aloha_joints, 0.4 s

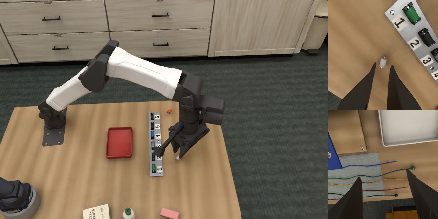R joints 1 23 75 80 91 0, 397 -298 127, 3 -2 -100, 0 100 -2, 75. L joints 23 48 56 74 90 56, 465 92 36, 4 -1 -100, -56 83 -3, 24. Camera 360 -414 822, 8 66 -75, 99 -13 -1
[0.396, 0.839, 0.974, 1.290, 1.578, 0.985, 0.32, 0.014, 0.403, 1.311, 1.403, 1.589, 0.009, 1.00]

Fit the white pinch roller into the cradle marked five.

[0.394, 0.841, 0.994, 1.269, 1.578, 0.984, 0.32, 0.014, 0.403, 1.311, 1.403, 1.589, 0.009, 1.00]
